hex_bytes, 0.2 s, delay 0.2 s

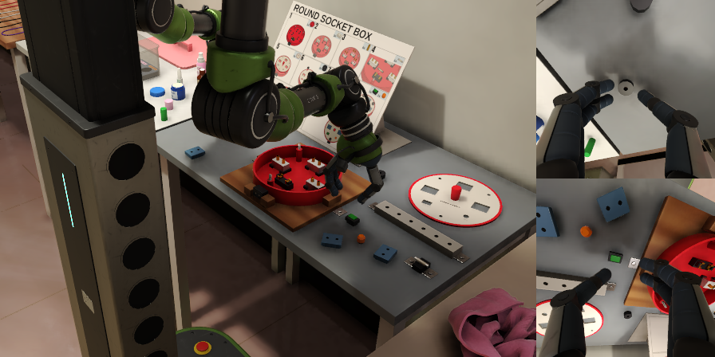R 174 756 1108, -9 99 11, -87 -13 47, 39, tips 0 -29 145, 12 27 147, -12 27 146. L -103 797 1525, -1 100 6, 17 7 -98, 33, tips 0 26 146, 12 -24 147, -12 -24 147. Base. Camera 836, 0 55 84, 100 -1 0

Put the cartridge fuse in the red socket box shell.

8585CF7EC85579F9A4B08800800800800800800800800800800800800800800800BDE800800800800800800800800800800800800
